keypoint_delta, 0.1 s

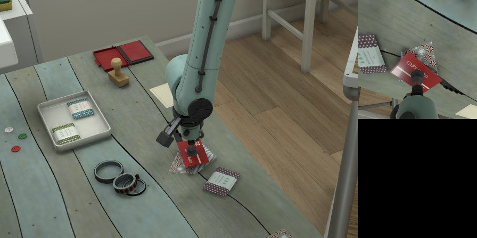R -22 854 998, 0 100 0, -94 0 35, 0. Camera 872, -4 60 80, 100 6 0

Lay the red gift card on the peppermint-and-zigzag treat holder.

R501513500499499499499499499
